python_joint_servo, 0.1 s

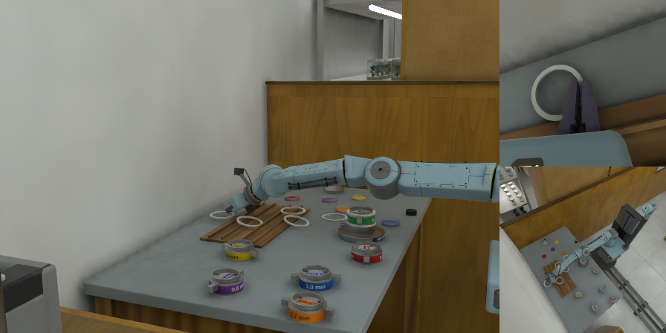R joints 5 86 40 19 121 -32 40, 951 -23 25, 82 -11 -56, -13 -99 0, 4. Torso joints 426. Base. Camera 182 1540 505, 40 -90 -19, -91 -40 -2
arm.servo_j([0.094, 1.494, 0.694, 0.327, 2.113, -0.554, 0.702])
arm.gripper.move(0.004)
torso.move(0.426)
base.move(0.000, 0.000, 0.000)

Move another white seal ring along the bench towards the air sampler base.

arm.servo_j([0.117, 1.395, 0.578, 0.516, 2.034, -0.510, 0.907])
arm.gripper.move(0.000)
